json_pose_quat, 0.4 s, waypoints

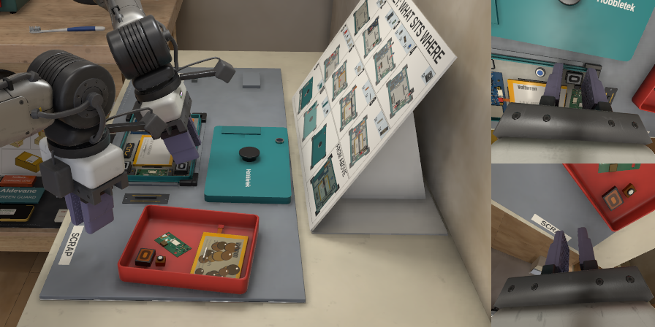R 568 -143 71, 0 1 -100, 87 -49 0, 17. L 634 71 51, 34 5 -94, 15 -99 1, 30. Base. Camera 850 -690 518, -13 84 -53, 99 16 1
{"right": {"position": [0.568, -0.143, 0.071], "rotation": [0.002, -0.863, -0.505, -0.002], "gripper": 0.017}, "left": {"position": [0.634, 0.071, 0.051], "rotation": [0.010, -0.982, -0.076, -0.172], "gripper": 0.030}, "base": [0.000, 0.000, 0.000]}

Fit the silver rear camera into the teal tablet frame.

{"left": {"position": [0.606, 0.225, 0.056], "rotation": [0.015, -0.981, -0.091, -0.173]}}
